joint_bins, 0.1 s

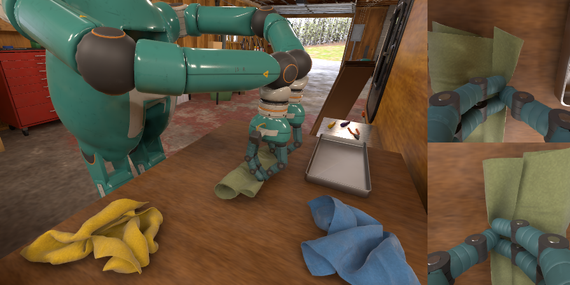R joints 77 27 -65 72 73 -89 -123, 514 -48 850, -1 0 -100, -100 -1 1, 0, tips 0 -8 144, 12 1 145, -12 1 146. L joints 94 37 -95 77 -83 68 58, 516 84 853, 0 -1 -100, 100 0 0, 0, tips 0 9 144, 12 -1 145, -12 -1 146. Torso joints 483. Base. Camera 655 -511 1138, -47 78 -41, 85 53 3

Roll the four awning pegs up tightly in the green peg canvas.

127 127 128 126 127 129 127 0 128 128 128 128 128 128 128 128 128 127 127 128 126 128 127 127 0 128 128 128 128 128 128 128 128 128 128 128 128 128
